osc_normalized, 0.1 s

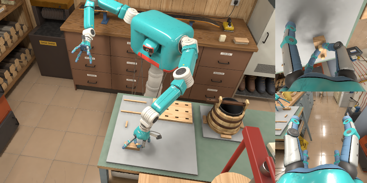R 522 -242 178, 72 60 -35, 27 -70 -66, 126, tips 0 -73 123, 73 0 123, 0 73 123, -73 0 123. L 657 448 46, 28 -7 -96, 25 97 0, 10, tips 0 12 121, 80 0 120, 0 -11 120, -84 0 118. Base. Camera 1151 891 1060, -53 -50 -69, -72 69 5

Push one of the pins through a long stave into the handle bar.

[0.000, 0.000, 0.000, 0.000, 0.000, 0.000, -1.00, 0.000, 0.000, 0.000, 0.000, 0.000, 0.000, 0.000, 0.000, 0.000, 0.000, 0.000, 0.000, 0.003, 0.000, 0.043, 0.000, 0.000, 0.000, 1.00, 0.000, 0.000, 0.000, -0.014, 0.000, 0.008, 0.000, 0.000, 0.000, 0.018, 0.000, 0.012, 0.000, 0.000, 0.000]
